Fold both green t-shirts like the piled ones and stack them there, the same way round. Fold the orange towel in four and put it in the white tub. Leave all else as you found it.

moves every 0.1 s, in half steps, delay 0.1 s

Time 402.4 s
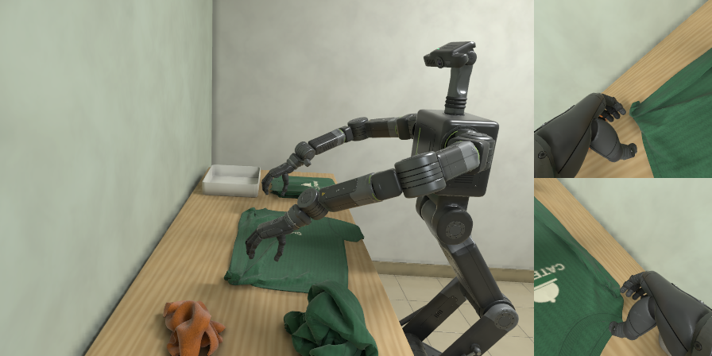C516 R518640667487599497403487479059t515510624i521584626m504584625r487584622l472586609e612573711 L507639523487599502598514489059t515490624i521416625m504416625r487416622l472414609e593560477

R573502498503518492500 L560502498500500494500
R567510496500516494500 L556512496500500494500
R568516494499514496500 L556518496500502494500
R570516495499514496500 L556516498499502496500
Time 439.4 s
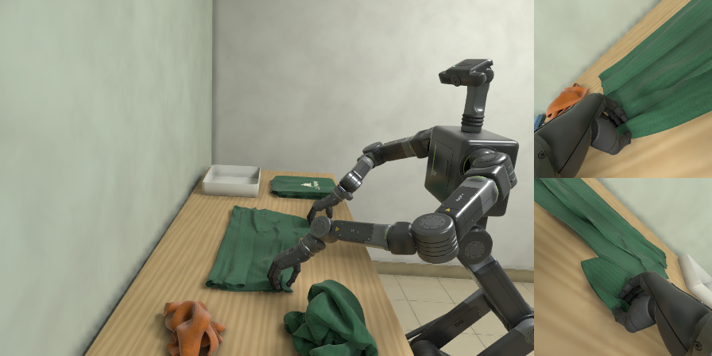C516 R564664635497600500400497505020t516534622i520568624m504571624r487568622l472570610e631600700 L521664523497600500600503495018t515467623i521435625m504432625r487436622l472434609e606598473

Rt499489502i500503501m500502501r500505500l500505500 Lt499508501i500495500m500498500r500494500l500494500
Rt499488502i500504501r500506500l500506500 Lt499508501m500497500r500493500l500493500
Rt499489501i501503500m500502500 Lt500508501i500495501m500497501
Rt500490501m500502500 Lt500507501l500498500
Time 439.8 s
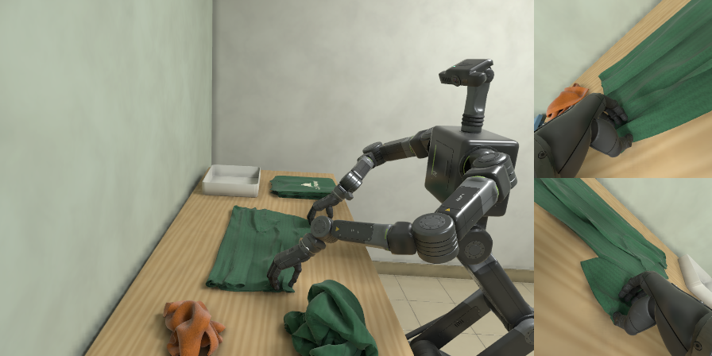C516 R564664635497600500400497505030t515526623i521571625m504572625r487572622l472574610e631600700 L521664523497600500600503495027t515473623i521431625m504431625r487430622l472428609e606598473

Rt500494501i500499500m500499500r500498500l500498500 Lt500500501r500504500l500504500
Rt500502501m500499500r500495500l500496500 Lt501493499i500503499m500502499r500505500l500505500
Rt501511498i500495499m500497499r500494500l500494500 Lt501486497i500506499m500503499
Rt502518496i500492498m500496499 Lt502483495i500508498m500505498
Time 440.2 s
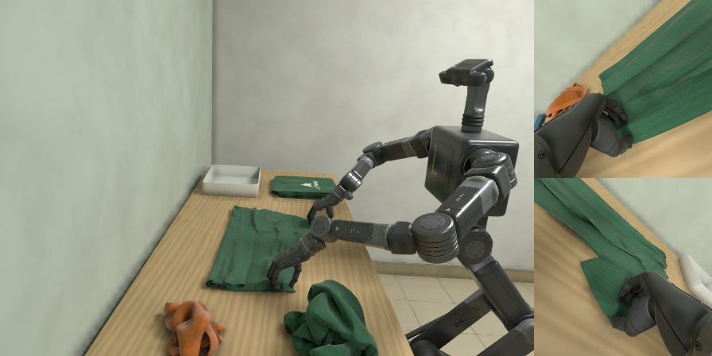C516 R564664635497600500400497505033t515523624i521571625m504571625r487570622l472572610e631600700 L521664523497600500600503495027t515472624i521431625m504430625r487433622l472431609e606598473

Rt503526492i500487497m500493498 Lt502479493i500511497m500506498r500501500l500501500
Rt502520493i499489497m500494498r500498500l501498500 Lm500505499r500502500l500502500
Rt501510497i500493499m500495499r500497500l501497500 Lt500493498i500506499r500502500
Rt500501501m500497500r500496500l500496500 Lm500503501r500503500l500503500
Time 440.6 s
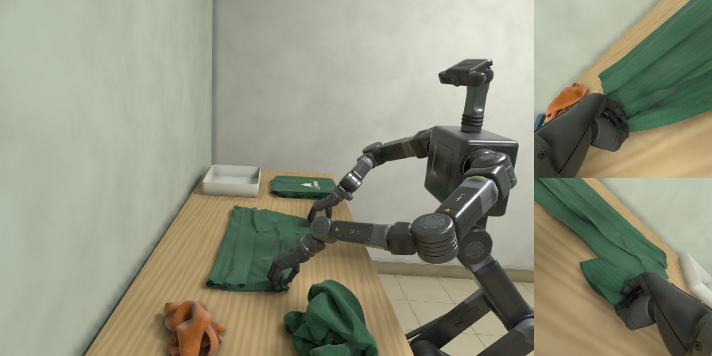C516 R564664635498600500400498505002t517546618i521561623m504565623r487566622l472568610e631600700 L521664523497600500600503495002t517454618i521439623m504436623r487435622l472433609e606598473

Rt500499501i500497500r500496500l500496500 Lt500497500m500503500l500503500
Rt500502500i500495499m500497500r500496500l500496500 Lt500494498i500506498m500504499r500503500l500503500
Lt500493498i500507498m500504499r500503500l500503500
Rt500505499i500494499m500497500r500498500l500498500 Lt500491496i499509498m500505499
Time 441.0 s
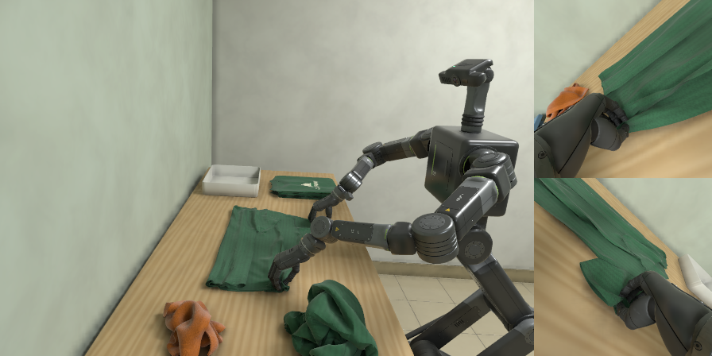C516 R564664635497600500400497505001t517545619i521560624m504562623r487562622l473563610e631600700 L521664523497600500600503495001t517454619i521439624m504438624r487438622l472436609e606598473

Rt501510496i499491497m500496499r500498500l500498500 Lt501487494i499511497m501505499
Rt501514494i499489496m500495499 Lt502482491i499514495m501507498r500502500l500502500
Rt502519490i499485494m500493498r500498500l500498500 Lt502479489i499516494m501507498
Rt502520489i500484494r500498500l500498500 Li499517494r500502500
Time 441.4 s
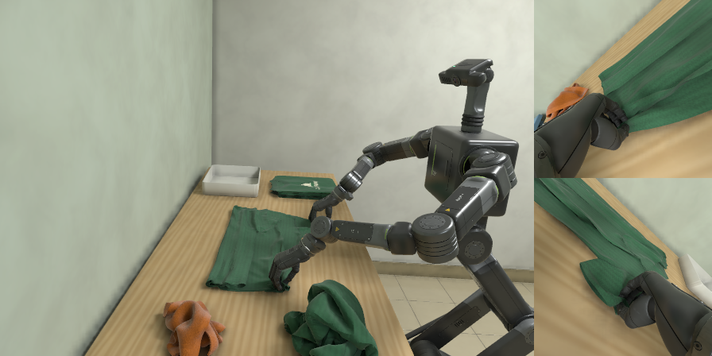C516 R564664635497600500400497505000t517546620i520560624m504559623r487559622l472561610e631600700 L521664523497600500600503495000t517454620i521439624m505441624r487441622l472439609e606598473

Rt503522488i500482493m500494498 Lt503477487i500518493m500507497r500502500l500502500
Rt503522488m500494498r500498500l500498500 Li500519493m500508497
Rt503522488i498481493r500498500 Lt503476487r500502500
Rt502522487i498480492m501494498r500498500l500498500 Li499520493l501501500
Rt503523487m501494498r500498500 Lt503476486i499520492m500508497l501501500
Ri499479492m501493498l500498500 Lt503475486i499521492m500509497r500501500l500502500
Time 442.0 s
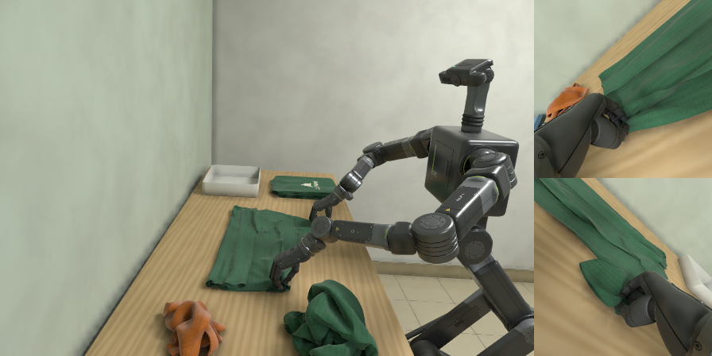C516 R564664635497600500400497505000t517548620i521561625m504556623r487556622l472558610e631600700 L521664523497600500600503495000t517453620i521438625m504442624r487444622l472441609e606598473

Ri497479492r500498500 Lr500501500
Rt503523487l500498500
Ri496479491m500492496r500498500 Lt503474485i500522491m501509496r500502500l500501500
Rt503524486i497478491
Rl500499500
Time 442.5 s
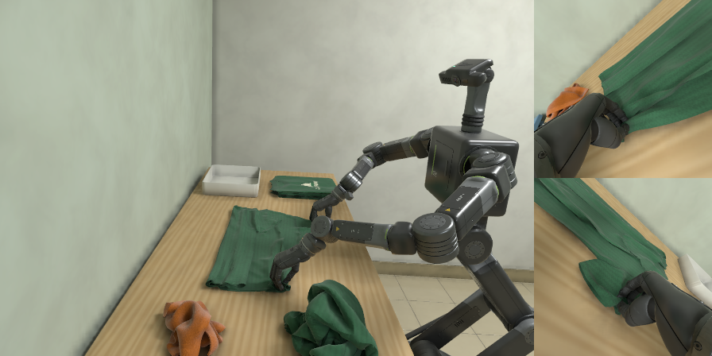C516 R564664635497600500400497505000t517549620i523560625m504556624r487554622l472556610e631600700 L521664523497600500600503495000t517453621i521438625m504442625r487445622l472443609e606598473

hold
Rm501491496r500499500
hold
Rt503524486l500499500
R503500499 L504502501
R509496499 L511498500
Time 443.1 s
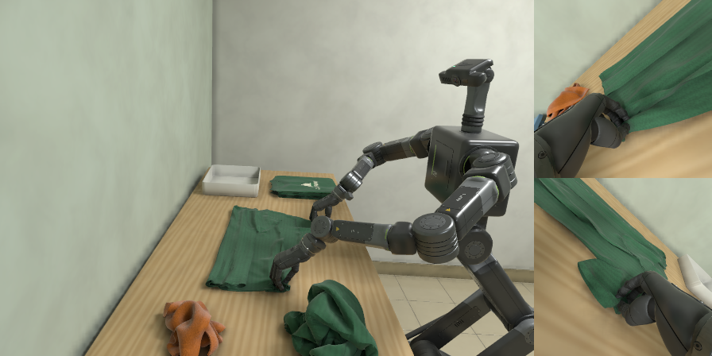C516 R564664635497600500400497505000t517549620i526558625m504556624r487552622l472554610e631600700 L521664523497600500600503496000t519453621i524439625m505442625r487446622l472444609e606598472

R513492498 L517494500
R517490500r500499500 L520490498
R517488500i493479491e502490507 L522488499l500501500
R522492499m501490496 L528490499
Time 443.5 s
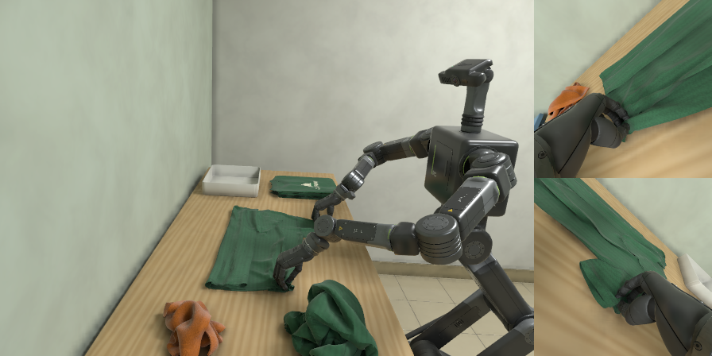C516 R566663635498600500400498505000t517550620i526558625m504556624r487552622l472554610e632600701 L524663523497600500600503495000t518453621i525439625m505442625r487446622l472444609e608598471

R524494498 L534494499
R526496498t504524486 L537496498
R525498500i495478490l500499500 L537496498
R526498498t504525485r501499500 L537496498
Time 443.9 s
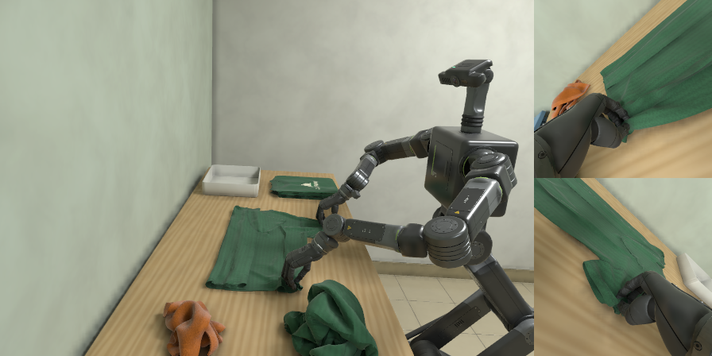C516 R571662635497600500400497505000t516550620i525558626m504556625r487552622l472554610e634599703 L531662523497600500600503496000t518452621i525439625m505442625r487446622l472445609e611598467

R526498498 L539498499
R524498498m501489495 L539498499
R525498500 L537498498e516490484
R526498498 L537498498
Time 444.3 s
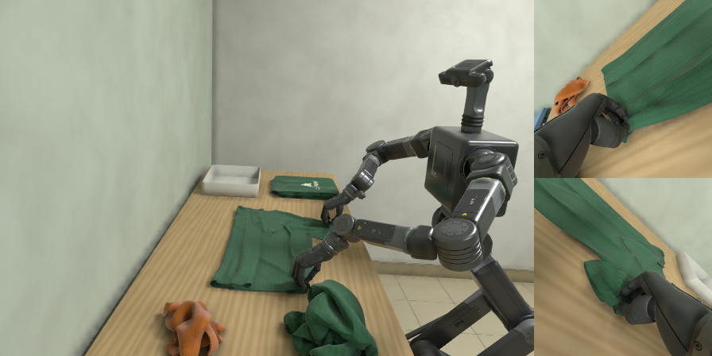C516 R576662635497600500400497505000t515550620i521559626m503556625r488551622l472553610e636599704 L539662522497600500600503496000t518452621i525439625m505442625r487446622l472445609e616597463

R524498498 L536498500
R524498498 L536498500
R522498499 L532496499
R513498500 L520498498
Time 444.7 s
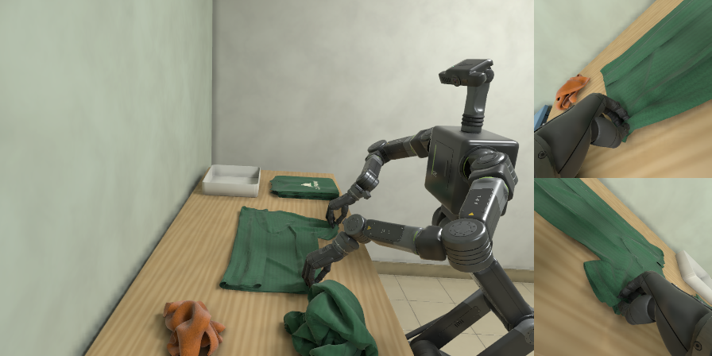C516 R581662634497600500400497505000t515550620i521559626m503556625r488551622l472553610e638599705 L546661522497600500600503496000t518452621i525439625m505442625r487446622l472445609e619596460

hold
hold
hold
R502498501
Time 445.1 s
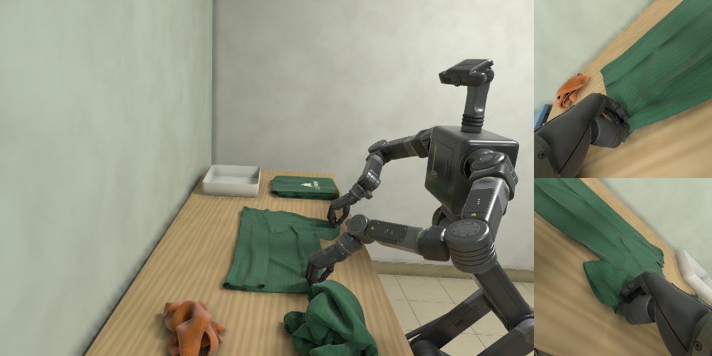C516 R582662634497600500400497505000t515550620i521559626m503556625r488551622l472553610e639599705 L548662522497600500600503496000t518452621i525439625m505442625r487446622l472445609e621596459

hold
L497498501
hold
hold
hold
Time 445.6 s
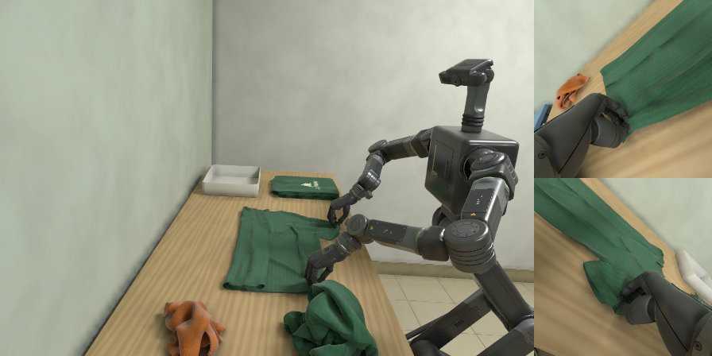C516 R582661634497600500400497505000t515550620i521559626m503556625r488551622l472553610e639599705 L547662522497600500600503495000t518452621i525439625m505442625r487446622l472445609e620596459

hold
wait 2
R500476500 L501486498
R497454501 L499474497
R495444502 L496468499
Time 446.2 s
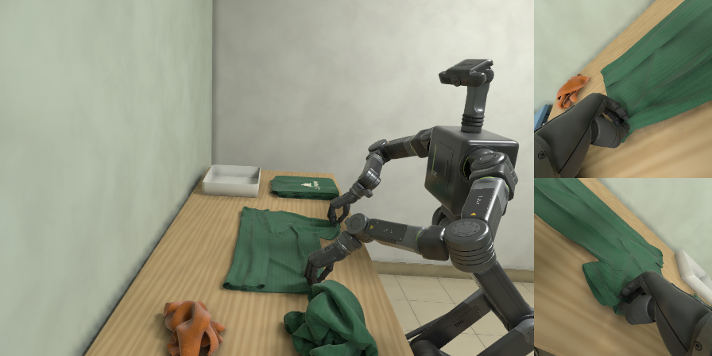C516 R582658634497600500400497505000t515550620i521559626m503556625r488551622l472553610e639598705 L547660522497600500600503495000t518452621i525439625m505442625r487446622l472445609e620596459

R497446501 L496468499
R497444501 L496468499
R497446503e492472506 L496468499
R493444502 L494468500
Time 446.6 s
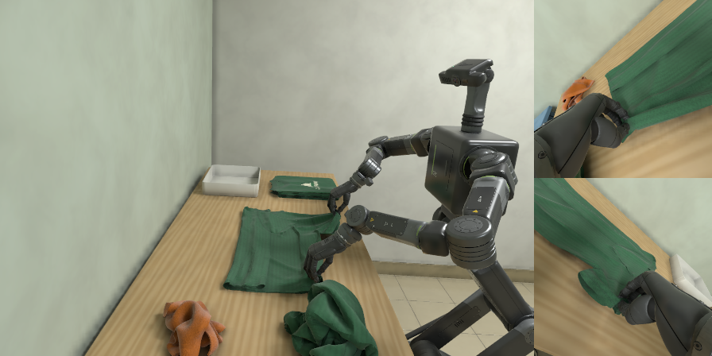C516 R581647635497600500400497505000t515550620i521559626m503556625r488551622l472553610e638594707 L546654522497600500600503495000t518452621i525439625m505442625r487446622l472445609e620593458

R489444502 L487466500
R485442501 L485466501
R484444503 L485468501
R485442501 L485468501
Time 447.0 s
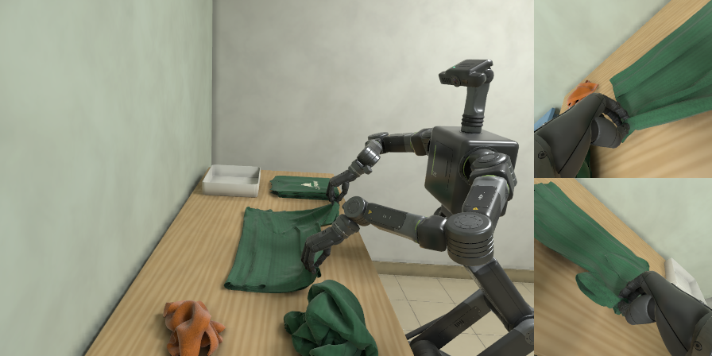C516 R578637635497600500400497505000t515550620i521559626m503556625r488551622l472553610e636588707 L544648522497600500600503496000t518452621i525439625m505442625r487446622l472445609e619591458

R484442503 L485466501e488482504
R480444503 L485468501
R475444504 L485472501
R471444503 L485476501
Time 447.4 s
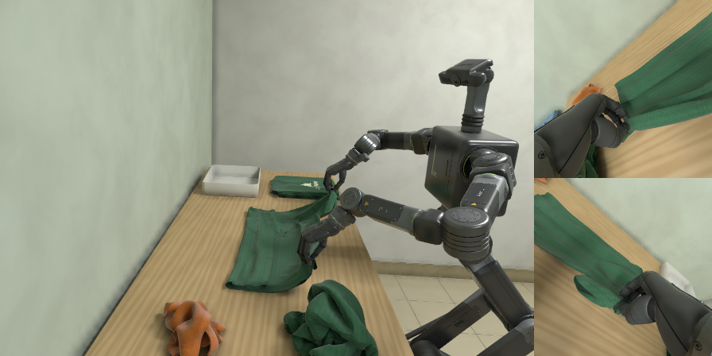C516 R574624636497600500400497505000t515550620i521559626m503556625r488551622l472553610e634584707 L540641522497600500600503495000t518452621i525439625m505442625r487446622l472445609e617588459

R473448503 L485476501
R484468503 L491484501
hold
hold
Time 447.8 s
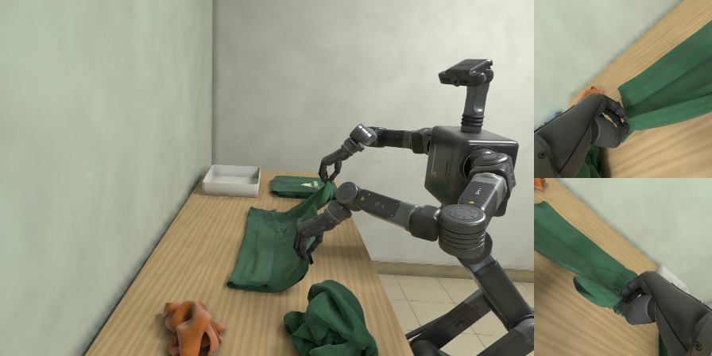C516 R569616636498600500400498504000t515550620i521559626m503556625r488551622l472553610e630581706 L537637522498600500600502495000t518452621i525439625m505442625r487446622l472445609e615587460

hold
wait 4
R520518503 L518510498
R539540505 L535522495
R550552507 L545528492
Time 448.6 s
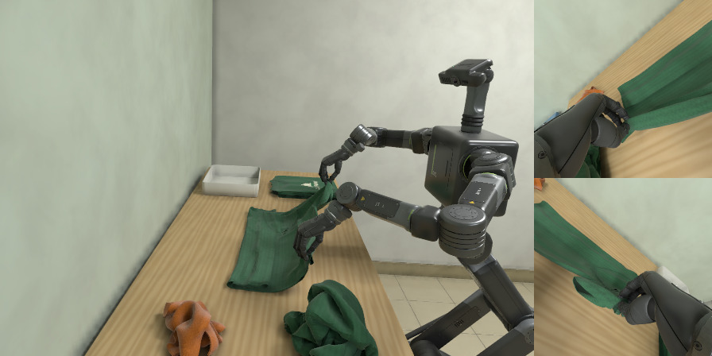C516 R570617637498600500400498505000t515550620i521559626m503556625r488551622l472553610e631581706 L538638522497600500600503495000t518452620i525439625m505442625r487446622l472445609e615587460

R548550508 L544526494
R540550506e531508513 L537530496
R531548502e523506508 L530532498
R527546503 L529534497
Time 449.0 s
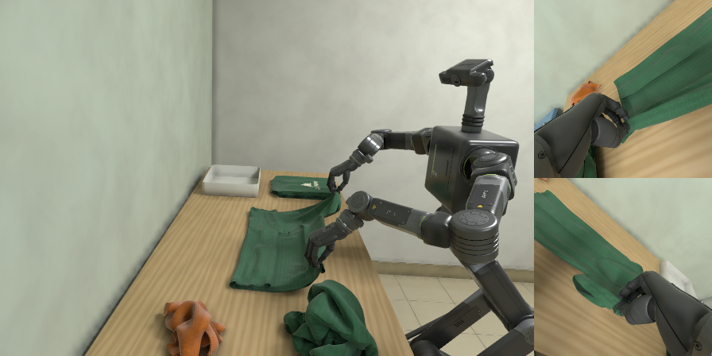C516 R580628638497600500400497505000t515550620i521559626m503556625r488551622l472553610e639584709 L547644521497600500600503495000t518452620i525439625m505442625r487446622l472445609e621589456

R525546502 L529534497
R527546503 L529536497
R527544503 L529534497
R527546503 L527532497
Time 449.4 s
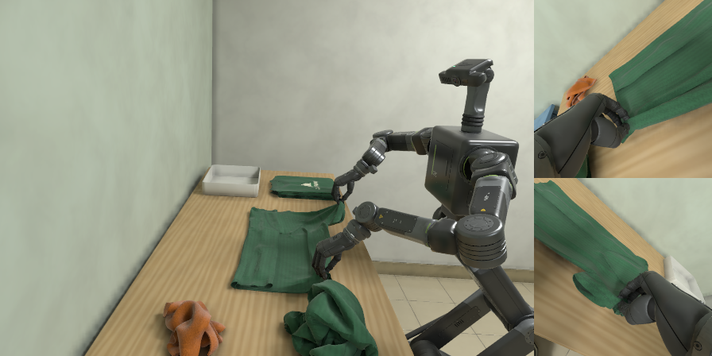C516 R585638638497600500400497505000t515550620i521559626m503556625r488551622l472553610e643587710 L552652520497600500600503495000t518452621i525439625m505442625r487446622l472445609e624591455

R525546502 L526530498
R525546502 L526528498
R523542502 L524526498
R515526501 L515518499
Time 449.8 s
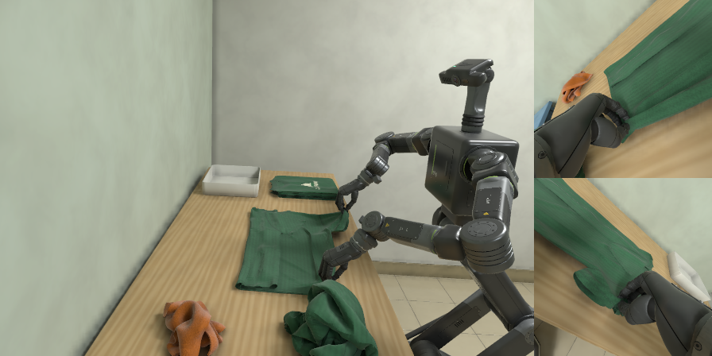C516 R590648639497600500400497505000t515550620i521559626m503556625r488551622l472553610e647590711 L558659520497600500600503495000t518452621i525439625m505442625r487446622l472445609e627593454

hold
R500500500
hold
hold
hold
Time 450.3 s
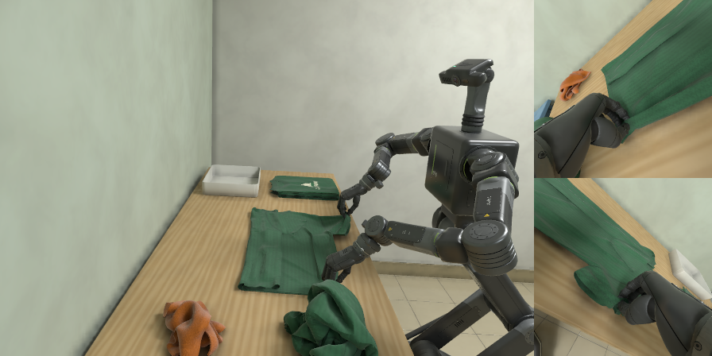C516 R592652639497600500400497505000t515550620i521559626m503556625r488551622l472553610e648591711 L560661520497600500600503495000t518452621i525439625m505442625r487446622l472445609e628594454

hold
R497498501
hold
L500498500
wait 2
R481472500 L498488499
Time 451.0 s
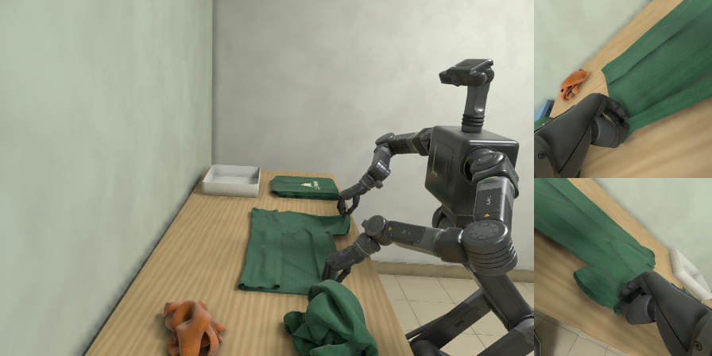C516 R592652639497600500400497505000t515550620i521559626m503556625r488551622l472553610e648591711 L560661520497600500600503495000t518452621i525439625m505442625r487446622l472445609e628594454

R462446499 L496478499
R451432500 L496474501
R451436500e468478493 L496476501
R449444499e467480493 L492476499e492486499
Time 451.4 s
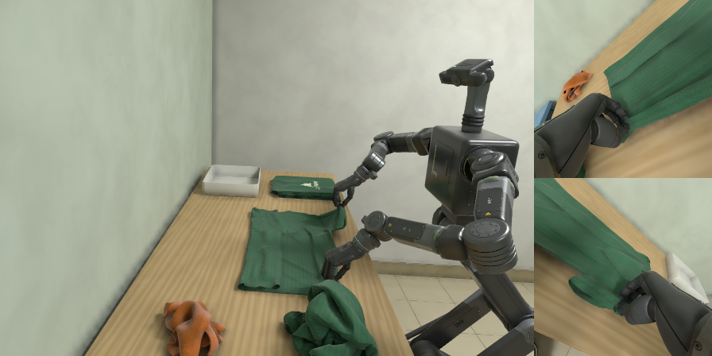C516 R584642639497600500400497505000t515550620i521559626m503556625r488551622l472553610e644589710 L559657520497600500600503495000t518452621i525439625m505442625r487446622l472445609e628593453

R447456500 L489478500
R445460500 L487480502
R445462500 L487480502
R447462500 L487480500
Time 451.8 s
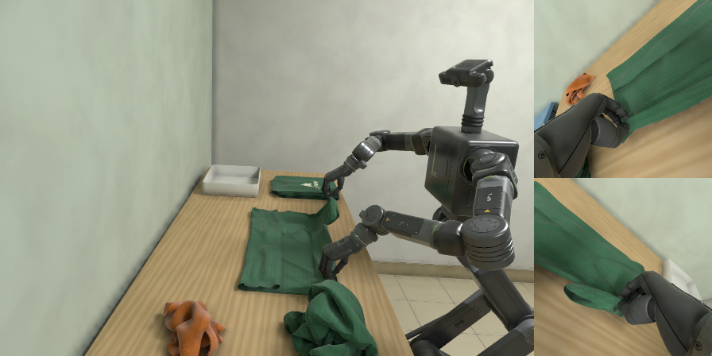C516 R573632639498600500400498505000t515550620i521559626m503556625r488551622l472553610e638586708 L557653520497600500600503495000t518452621i525439625m505442625r487446622l472445609e626591453

R445464500 L487482500
R435476498 L480486502
R423490501 L474490502
R419498501e457500472 L470494500
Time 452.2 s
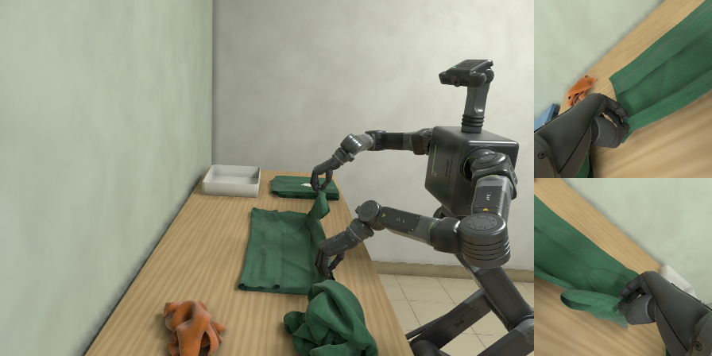C516 R562627639498600500400498505000t515550620i521559626m503556625r488551622l472553610e630585705 L554650520497600500600503495000t518452621i525439625m505442625r487446622l472445609e625590454

R420502499 L472496501
R429514498 L477500500
R441528498 L482506502
R449536501 L487510502
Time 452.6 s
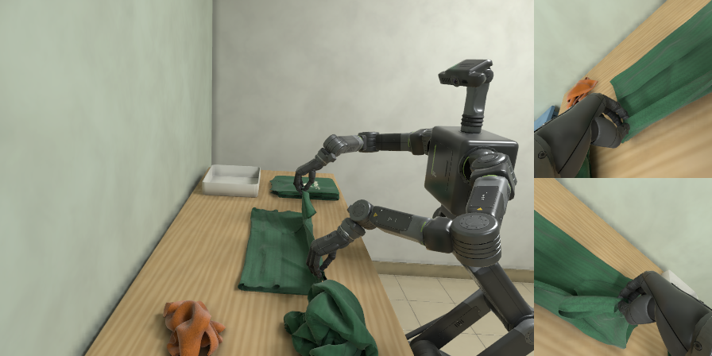C516 R543629639498600500400498505000t515550620i521559626m503556625r488551622l472553610e621586699 L547650520498600500600502495000t518452621i525439625m505442625r487446622l472445609e622590456

R449538501 L487510502
R449540501 L487510502
R448540499 L487510502
R452542498 L494514500
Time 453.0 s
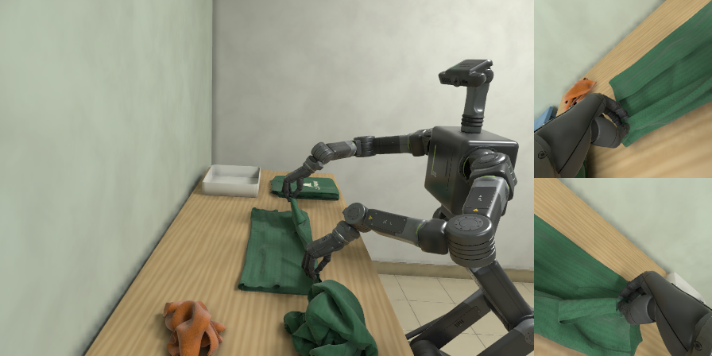C516 R532637639498600500400498505000t515550620i521559626m503556625r488551622l472553610e616590693 L544653520498600500600502495000t518452620i525439625m505442625r487446622l472445609e620592458

R458546498e480514472 L498516499
R462550499 L502516501
R461550501 L502516501
R462552499 L502518501
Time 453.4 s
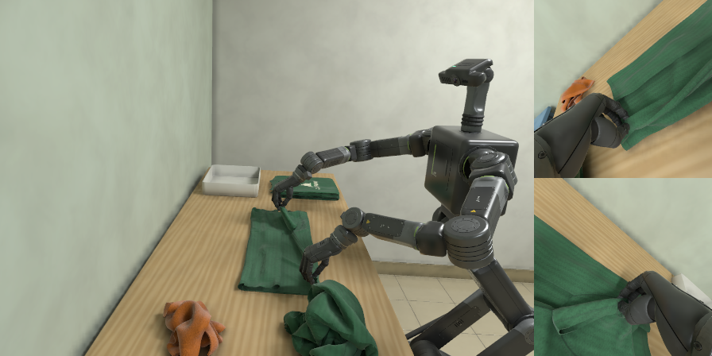C516 R522648639498600500400498504000t515550620i521559626m503556625r488551622l472553610e611593687 L543656520497600500600503495000t518452620i525439625m505442625r487446622l472445609e619593459

R464546500 L500516500
R479528499
L502502501
hold
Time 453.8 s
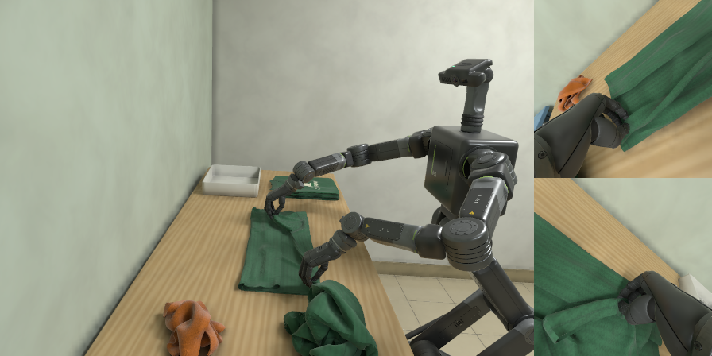C516 R516656638498600500400498504000t515550620i521559626m503556625r488551622l472553610e608597681 L543659520497600500600503495000t518452620i525439625m505442625r487446622l472445609e619595460

hold
hold
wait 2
R499498502t504523486m502490495 L500498500t502476486i495521492
R497500501t503512494i499485494m502494497r499503500l500503500 L497498501t500488494i496514495m500505497r500497500l500497500
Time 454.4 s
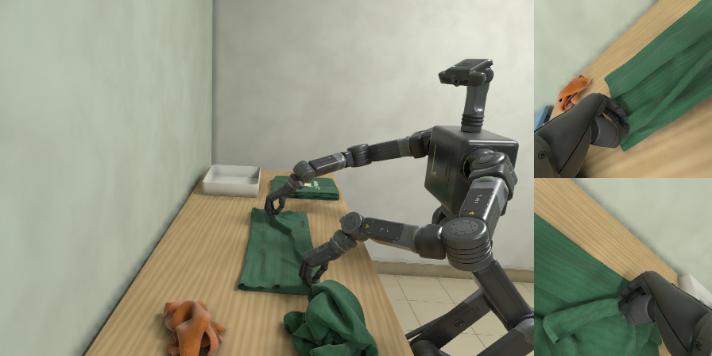C516 R516656638497600500400497505000t515550620i521559626m503556625r488551622l472553610e608597681 L543659520497600500600503495000t518452620i525439625m505442625r487446622l472445609e619595460

R496500501t501493502i500495498m501501500r499507500l499507500 L496498501t498506502i497505499m499500500r500494500l500494500
R496500499t500486504i500499499m501502500r500508500l500507500 L496498501t498514504i498501500m499497501r500493500l500493500
R496500501t499479504i499504499m501507500r500508500l502506499 L497500501t498520504i498496500m500493501r500492500l500492500
R497500501t500484504i499502500m500504501r500503500l501504500 L497500501t499514503i499498500m500497501r500497500l500497500
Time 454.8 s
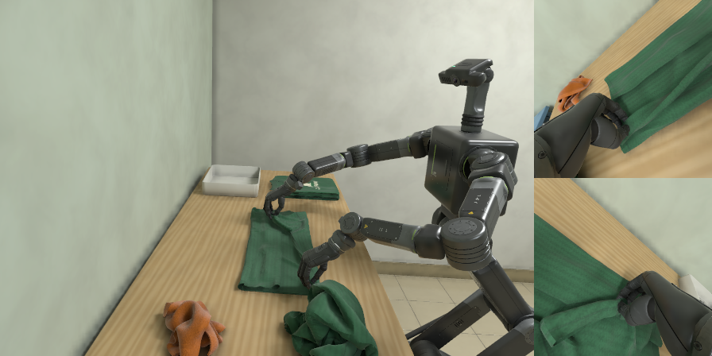C516 R515657639498600500400498505000t515545622i522558625m504557625r487557622l471558610e607598680 L542660520497600500600503495001t516457622i522441625m504442625r487441622l472440609e619595460

R497500501t500488501i499507500m500507500r500507500l500508500 L497500501t500510501i500494500m500494500r500494500l500494500
R496502501t500497500i500502500m500502500r500504500l499505500 L496498501t500501500i500499500m500499500r500499500l500498500
R487500502t500496499i500506500m500506500r500508500l500508500 L487498502t500504500i500493500m500494500r500493500l500493500
R476500502t500500499i500502500m500502500r500502500l500502500 L475498504t500500499i500499500m500499500r500499500l500499500
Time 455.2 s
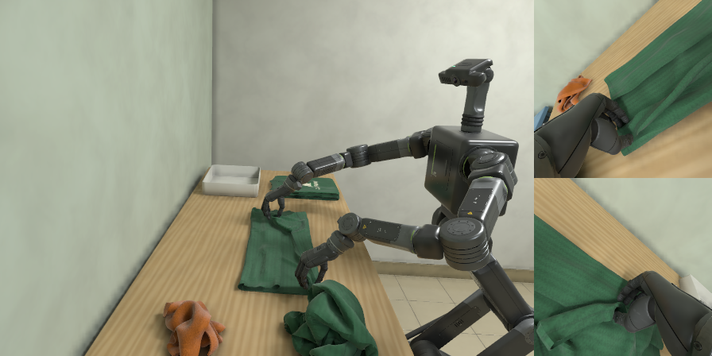C516 R514657639497600500400497505020t515528625i521563625m504564625r487564622l472566609e607598679 L541660520497600500600503495022t515472625i521436625m504435625r487435622l472433609e618595461

R470498502t500495500i500507500m500507500r500506500l500506500 L471498505t500506500i500494500m500494500r500493500l500494500
R470498502t500498500i500502500m500502500r500502500l500502500 L469498504t500501500i500499500m500499500r500499500l500499500
R471496503t500493500i500507500m500507500r500507500l500507500 L471498505t500506500i500494500m500494500r500494500l501494500
R471498503t500497500i500502500m500502500r500503500l500503500 L471498503t500501500i500499500m500499500r500499500l501499500e480496514
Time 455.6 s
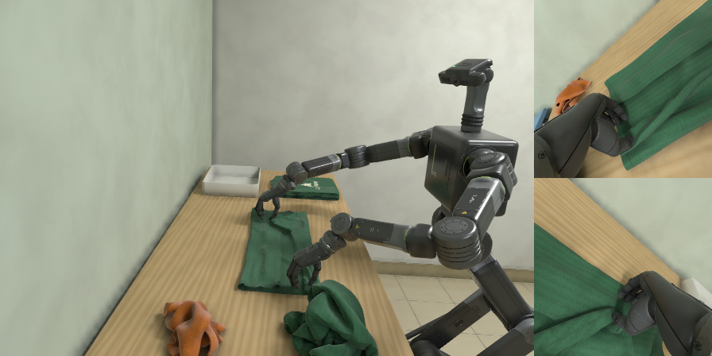C516 R508657639498600500400498505029t515525624i521569625m504569625r487569622l472571609e604598674 L535660521498600500600502495030t515476625i521431626m504431626r487430622l472429609e615596464

R472498501t500494500i500506500m500506500r500506500l500506500 L469496504t500507500i500493500m500493500r500494500l500493500
R474496502t500498500i500502500m500502500r500502500l500502500 L467496503t500501500i500499500m500499500r500499500l500499500
R474492502t500495500i500505500m500505500r500505500l500505500 L466496505t500506500i500494500m500494500r500494500l500494500
R474494502t500498500i500502500m500502500r500502500l500502500 L467496503t500501500i500499500m500499500r500499500l500499500
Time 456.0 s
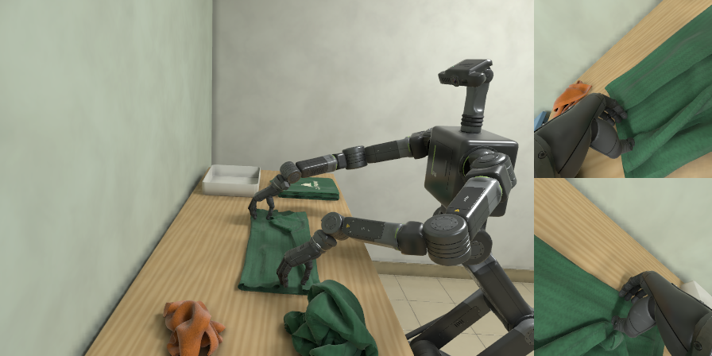C516 R502657639498600500400498505039t515520624i521574625m504574625r487575622l472576609e600597668 L528660522498600500600502495039t515480625i521426626m504426626r487426622l472424609e610596467

R476494502t500495500i500505500m500505500r500505500l500505500 L467494503t500506500i500494500m500494500r500494500l500494500
R480490502 L468488501i500496500
R496460492 L478462496
R513430481e499468527 L489432488l500499500
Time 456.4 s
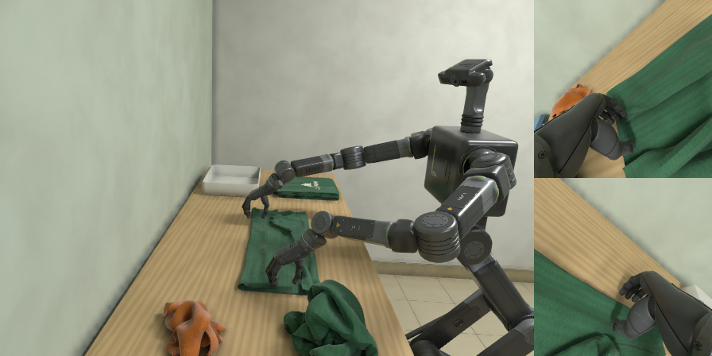C516 R496656639498600500400498505047t515516624i521578625m504578625r487579622l472581609e597596661 L520659522498600500600502495048t515484625i521422626m504422626r487421622l472419609e606596471

R524412479 L496416482
R527416478 L498420480
R517446487 L500448489e498474493
hold
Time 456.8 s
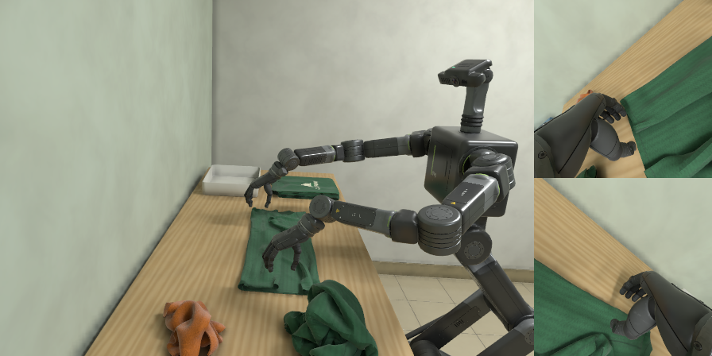C516 R499641635497600500400497505049t515515624i521579625m504579625r487580622l472582609e597589668 L518645519497600500600503495050t515486625i521421626m504420626r487420622l472418609e607590469

R500498500
hold
L502496501
hold
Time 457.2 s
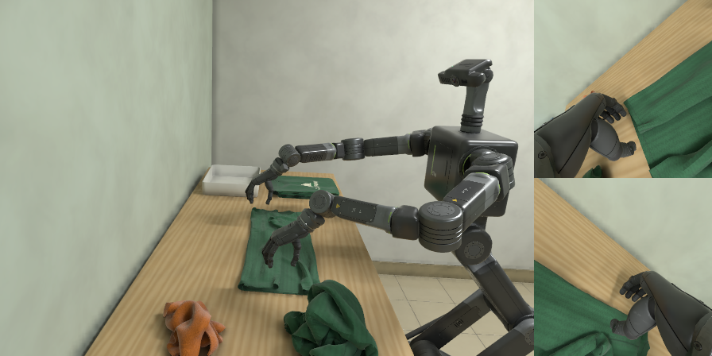C516 R500639634497600500400497505049t515515624i521579625m504579625r487580622l472582609e597588668 L518642518498600500600503495050t515486625i521421626m504420626r487420622l472418609e606588468

hold
R506496502
hold
hold
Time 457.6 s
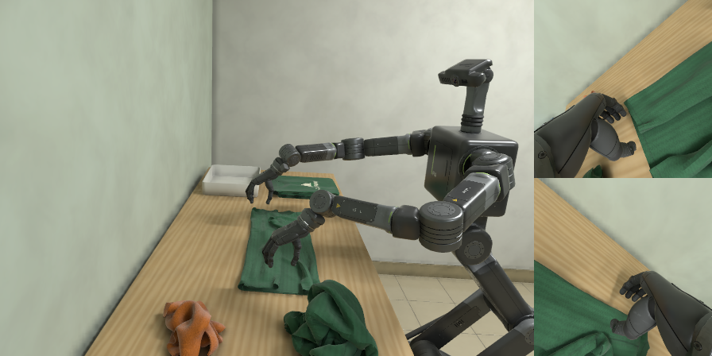C516 R500638634497600500400497505049t515515624i521579625m504579625r487580622l472582609e597588668 L518642518497600500600503495050t515486625i521421626m504420626r487420622l472418609e606588468

R504498501
hold
hold
R508502484500488500500 L520500528500488500500t500499500i500501500m500501500r500501500l500501500
R513506469498474499500i500499500m500499500r500499500l500499500 L536502555502476501500
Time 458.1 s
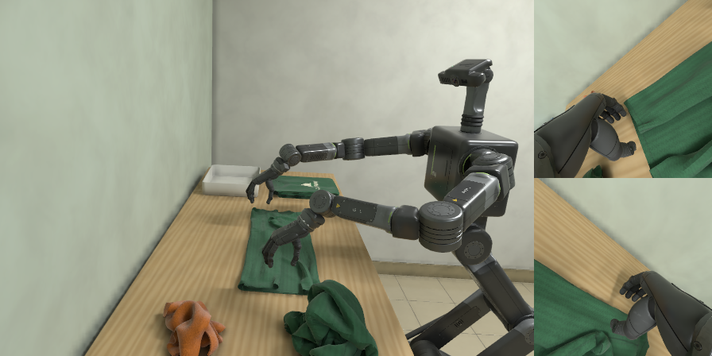C516 R501638634497600500400497504049t515515624i521579625m504579625r487580622l472582609e598588669 L518642518497600500600503496050t515486625i521421626m504420626r487420622l472418609e606588468

R516506461496466499500 L544502568501472503500
R515506463496466499500t500501500i500500501m500499500 L542500568501470503500t500499500r500501500l500501500
R516506461498466499500i500499500m500499500 L544502568502470501500i500501500m500501500
R516508461498468499500r500499500l501499500 L542502568502470501500r500501500l500501500e472514543
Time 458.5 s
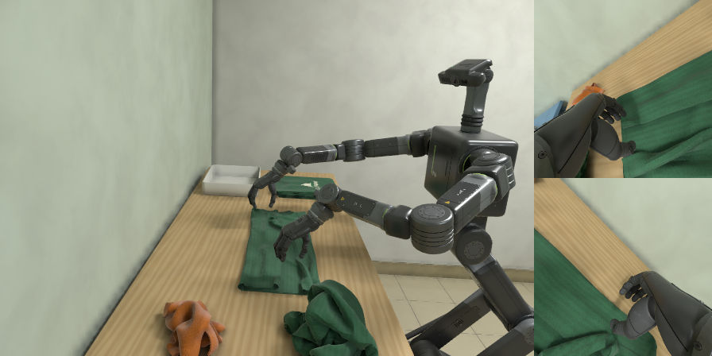C516 R503640626499600498402498480049t515515624i521579626m504578625r487579622l472581609e598590669 L527643532496600501598504517049t515485625i521421626m504421626r487421622l472419609e604592473

R516506461498468499500t500505500i500497500m500498500 L543502566502470501500t500499500i500501500m500501500
R516506461496466499500t500500501i500499500m500499500r500498500 L543502566502472501500i500501500r500501500l500501500
R516506461496466499500t500504500i500498500m500499500l500499500 L543504566502472501500t500499500m500501500
R516508459496466499500t501500500i500499500 L543502566502470501500r500502500l500501500
